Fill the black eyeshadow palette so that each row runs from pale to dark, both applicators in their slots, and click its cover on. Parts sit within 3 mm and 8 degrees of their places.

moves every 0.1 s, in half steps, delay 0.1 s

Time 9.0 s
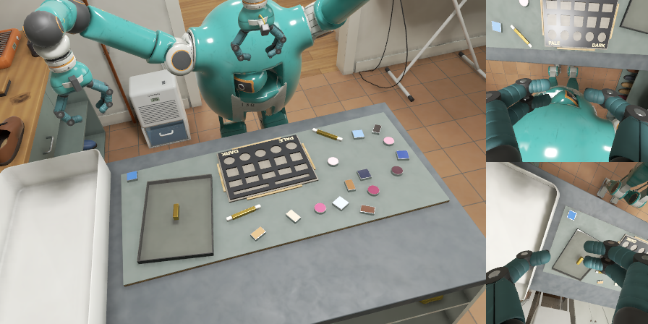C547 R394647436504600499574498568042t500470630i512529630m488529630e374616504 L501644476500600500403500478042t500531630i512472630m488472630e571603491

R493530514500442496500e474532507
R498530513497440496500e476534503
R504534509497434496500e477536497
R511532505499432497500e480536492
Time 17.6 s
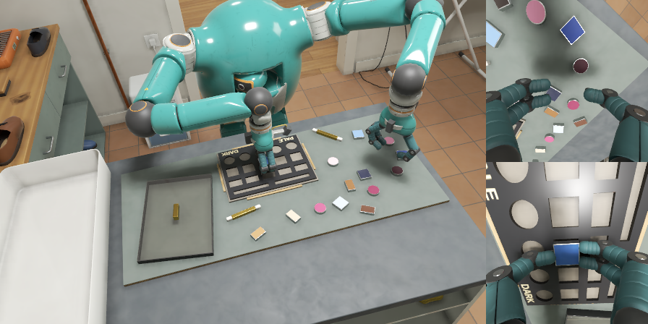C547 R498710443500600499522499402028t500477628i512522630m488522630e424658440 L584696432500600499567500426042t500530630i512472630m488472630e611630501

hold
hold
Rt500503500
R500502500t500501500i500499500m500499500
Rt500499500i500501500m500501500
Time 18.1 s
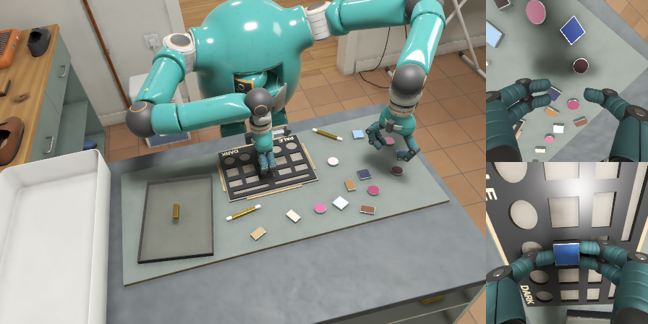C547 R498711443500600499522499402029t500477629i512522630m488522630e424658440 L584696432500600499567500426042t500530630i512472630m488472630e611630501

Rt500498499i500502500m500502500
Rt500497500i500504500m500504500
Rt500497500
R500494500e502488501
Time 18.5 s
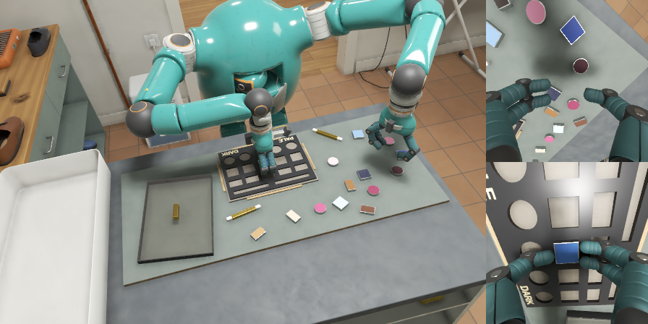C547 R498711443500600499522499402035t500474629i512526630m488526630e424658440 L584696432500600499567500426042t500530630i512472630m488472630e611630501

R501488498
R503478490500502500500
R506474479500508500500
R517474450500526500500
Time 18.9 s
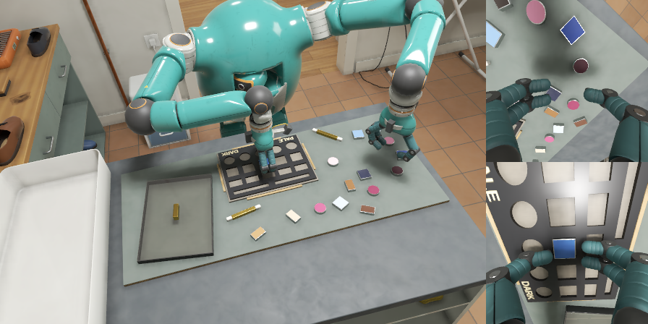C547 R499707440500600499519499402037t500473629i512527630m488527630e425655440 L584696432500600499567500426042t500530630i512472630m488472630e611630501

R529482422500546500500
R536490399500562500500
R540498388500572500500
R540502383498578499500
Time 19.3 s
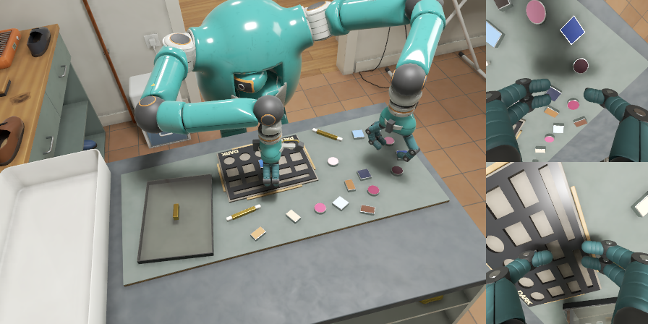C547 R506704420500600500476500403037t500473629i512527630m488527630e435654439 L584696432500600499567499426042t500530630i512472630m488472630e611630501

R541506386498578499500
R536512399498570499500
R529522418497558501500
R518526448496540500500
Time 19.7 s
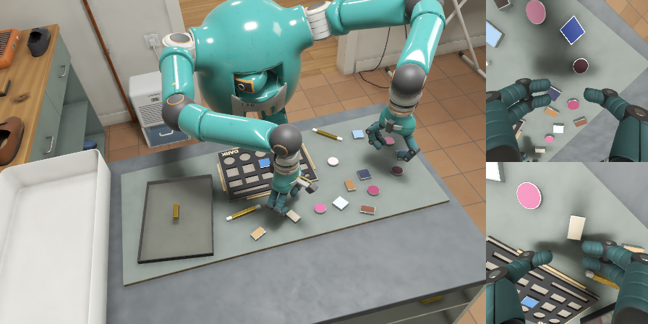C547 R514706399501600500431501428037t500473629i512527630m488527630e453655441 L584696432500600499567499426042t500530630i512472630m488472630e611630501

R507526477496522498500
R502518492498508499500
hold
R502500501
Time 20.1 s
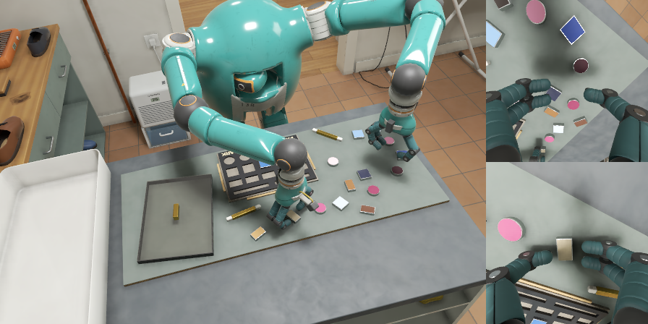C547 R515710396501600499424500435037t500473629i512527630m488527630e456657441 L584696432500600499567499426042t500530630i512472630m488472630e611630501

hold
R500504500t500506500i500496500m500496500
R502514501t500514500i500488500m500488500
R504524502
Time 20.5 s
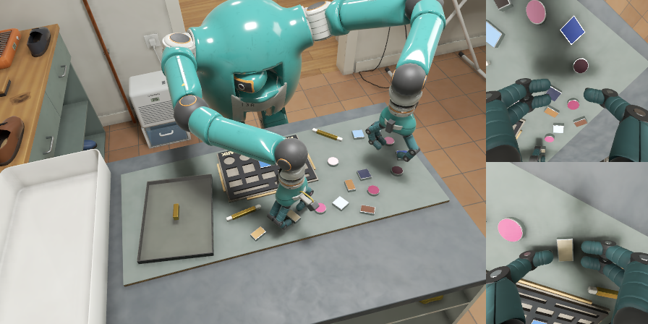C547 R515711396501600499424500435028t500478629i512523631m488523631e455658441 L584696432500600499567499426042t500530630i512472630m488472630e611630501

R504522502i500489500m500489500
R501514503t500496501i500500499m500500499
Rt500495499i500499499m500499499
Rt500498498i500498498m500498498
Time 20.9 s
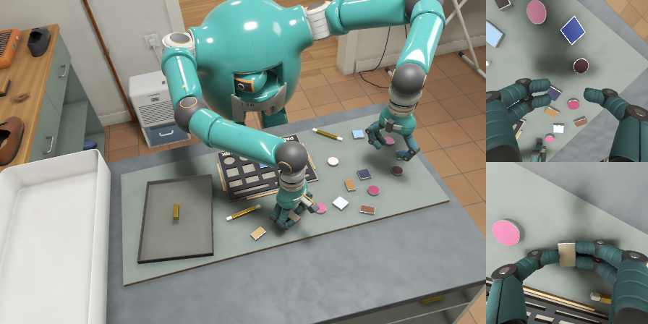C547 R516713396501600499424500435020t500481629i512518630m488518630e455659441 L584696432500600499567500426042t500530630i512472630m488472630e611630501

R500508500t500501498i500497499m500497499
Ri500498500m500498500
Rt500504499i500497500m500497500
hold
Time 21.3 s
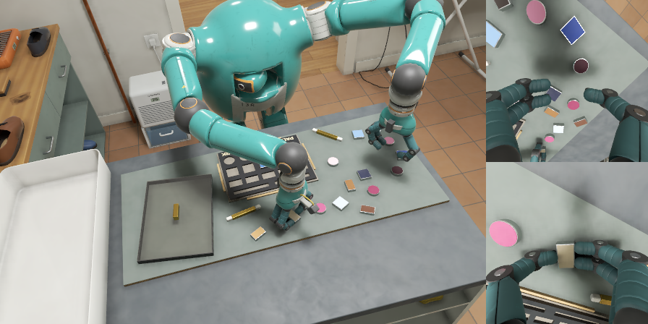C547 R516713396501600499424500435019t500481628i512516629m488516629e455659441 L584696432500600499567499426042t500530630i512472630m488472630e611630501

Ri500497500
hold
R502504501t500504499m500497500
R502498501i500496500
R501488503500506500500
R503474508500528500500
R503464515501550498500t500504498i500495498m500495499
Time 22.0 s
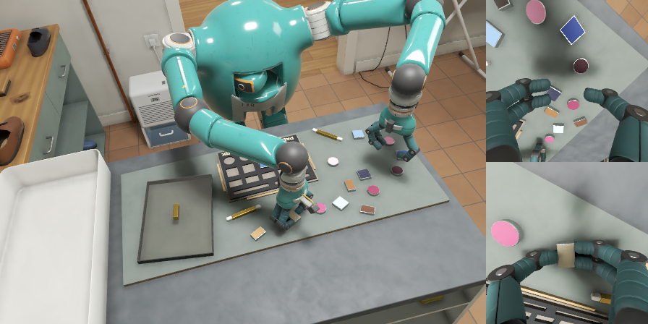C547 R516712396501600498421500438018t500481628i512516631m488516630e455658441 L584696432500600499567500426042t500530630i512472630m488472630e611630501

R509464531501566498500
R511470548500576500500
R513478563500582500500
R517488572502584501500
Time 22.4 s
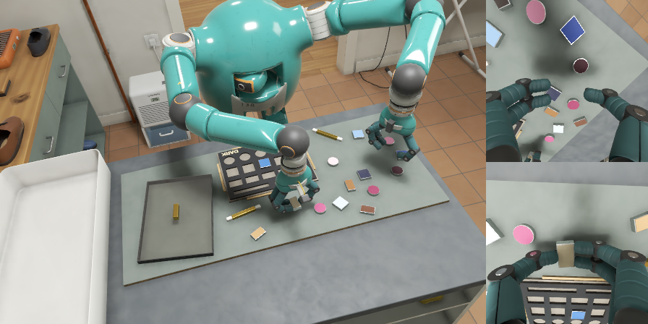C547 R518705405501600498401501485018t500481628i512516631m488516631e451654441 L584696432500600499567500426042t500530630i512472630m488472630e611630501

R518494574503584499500
R517498576501584498500
R515500575500584500500
R517502572502582501500e499490502
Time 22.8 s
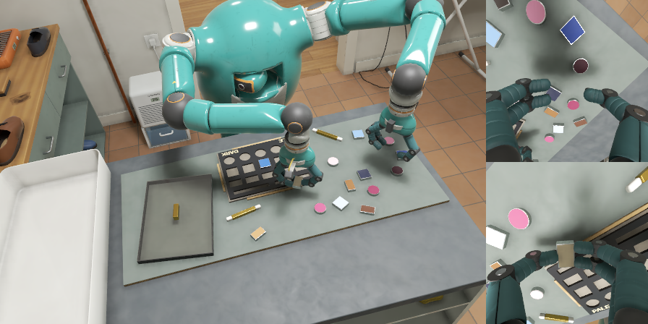C547 R521704421501600497411502545018t500481628i512516631m488516631e448653440 L584696432500600499567500426042t500530630i512472630m488472630e611630501

R515506566503584499500
R514508556503584499500
R511512544503576499500
R509516531503564499500
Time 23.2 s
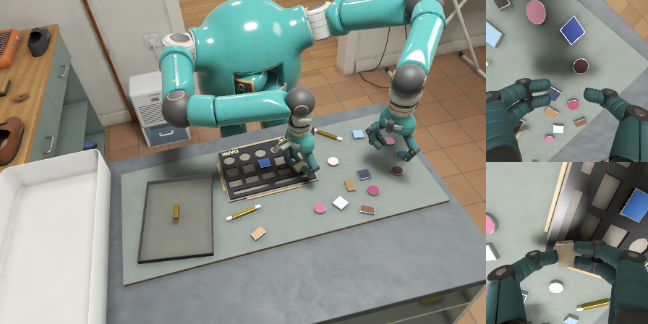C547 R524705435501600498453502588018t500481628i512516631m488516631e450652440 L584696432500600499567500426042t500530630i512472630m488472630e611630501

R503518517500542500500
R500514504500522500500
R500508500
hold
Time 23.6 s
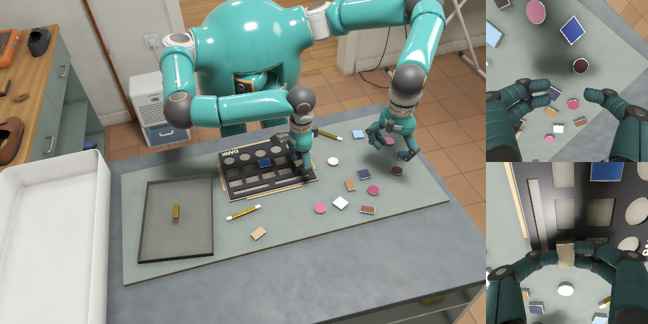C547 R525708438501600498479502598018t500481628i512516631m488516631e450654440 L584696432500600499567499426042t500530630i512472630m488472630e611630501

R500500500500500500500
hold
R500500500
R501506503500498500500
R501512503500496500500
R501510503
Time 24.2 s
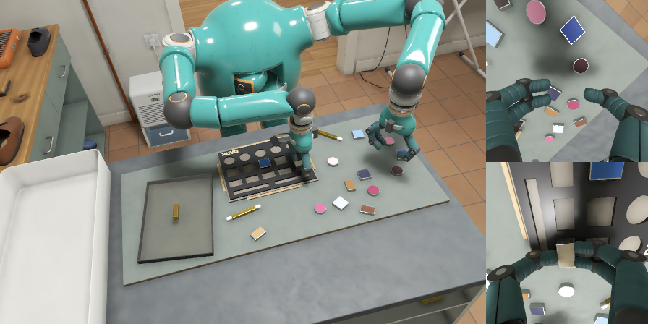C547 R525709438501600498478502598018t500481628i512516631m488516631e450654440 L584696432500600499567500426042t500530630i512472630m488472630e611630501

R500506500
R500502500
hold
hold
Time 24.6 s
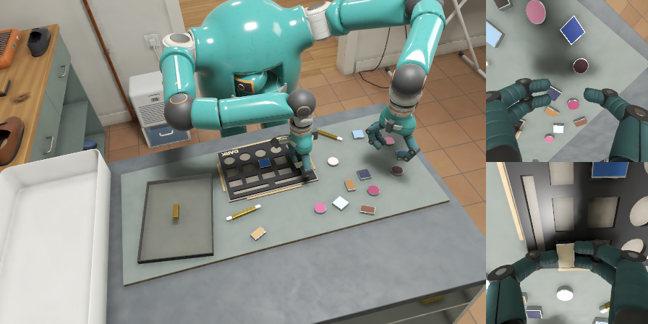C547 R525710438501600498477502597018t500481628i512516631m488516631e450655440 L584696432500600499567500426042t500530630i512472630m488472630e611630501

R500502500t500502499i500498499m500498499
Rt500499500i500499500m500499500
Rt500499500i500502500m500502500
Rt500498500i500503500m500503500
Rt500497500i500505500m500505500
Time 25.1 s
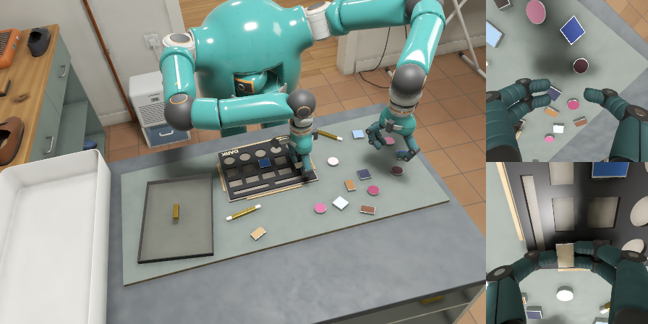C547 R525711438501600498477502597021t500479629i512517631m488517631e450655440 L584696432500600499567500426042t500530630i512472630m488472630e611630501

Rt500493501i500508500m500508500
R500496500t500496500i500506500
R498488499t500498500m500504500
R495478493
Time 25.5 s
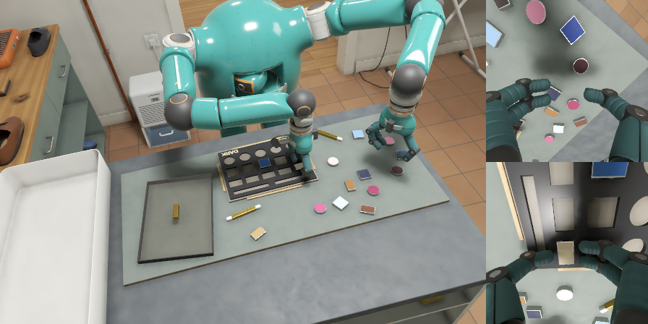C547 R525709438501600498477502597033t500474629i512524631m488524631e450654440 L584696432500600499567500426042t500530630i512472630m488472630e611630501

R489472481500498500500
R474472455500492500500
R457478431500484500500
R445490411500480500500
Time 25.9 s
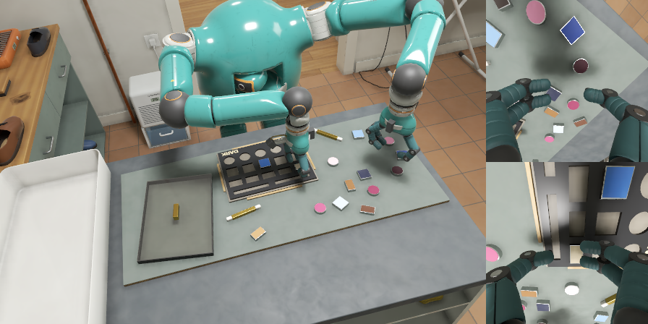C547 R519704429501600498471502596033t500474629i512524631m488524631e445652440 L584696432500600499567499426042t500530630i512472630m488472630e611630501

R437498400500478500500
R435500395500476500500
R435502395499474502500
R436502397499474502500
